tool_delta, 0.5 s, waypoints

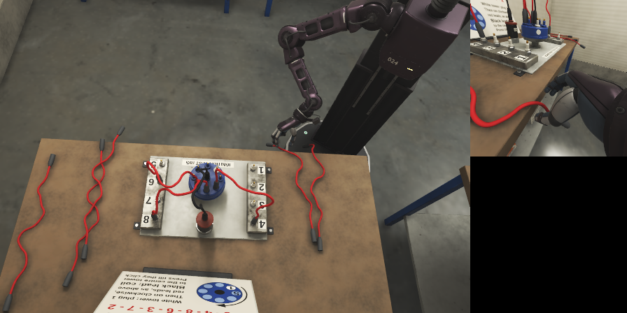R 301 1235 671, -2 81 -58, -100 -7 -7, 45, tips 13 11 104, 20 67 105, 5 70 105, -8 34 53, -18 33 48. Base. Camera 2069, 7 90 44, 100 -8 0

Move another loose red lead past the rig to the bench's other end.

R503502478500500500501t500499500i500501500m500498500r500500502l500500501 B500500500
